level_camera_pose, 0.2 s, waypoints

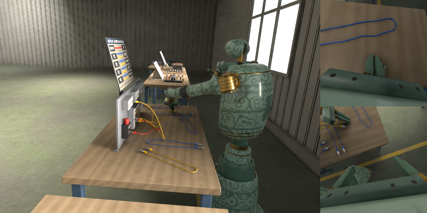R 450 361 1991, -40 91 9, 20 -1 98, 110. L 129 553 1931, 18 81 56, 95 0 -31, 5. Base. Camera 1429, 1 27 96, 100 -4 0
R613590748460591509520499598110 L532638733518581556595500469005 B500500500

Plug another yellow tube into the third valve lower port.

R612590748461592509522499598110 L532638733518582555595500470000
